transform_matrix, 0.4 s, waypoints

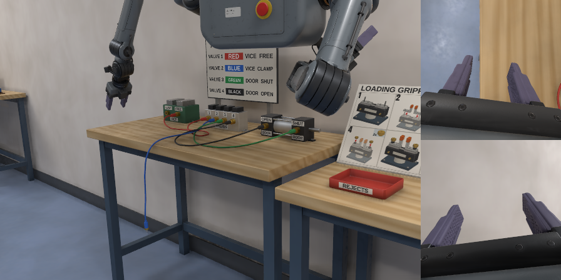R 266 -177 1229, 75 -34 57, -59 -74 32, 94. L 117 819 989, 22 59 -77, 96 -27 7, 56. Base. Camera -1043 -644 1230, 76 62 -22, 62 -78 -4
right matrix: -0.313 -0.586 0.747 0.266 0.571 -0.745 -0.345 -0.177 0.759 0.319 0.568 1.229; gripper: 0.094
left matrix: 0.163 0.961 0.222 0.117 0.759 -0.266 0.594 0.819 0.630 0.072 -0.773 0.989; gripper: 0.056
base: 0.000 0.000 0.000

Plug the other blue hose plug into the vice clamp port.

left matrix: -0.148 0.989 -0.020 0.006 0.858 0.138 0.495 0.764 0.492 0.056 -0.869 0.944
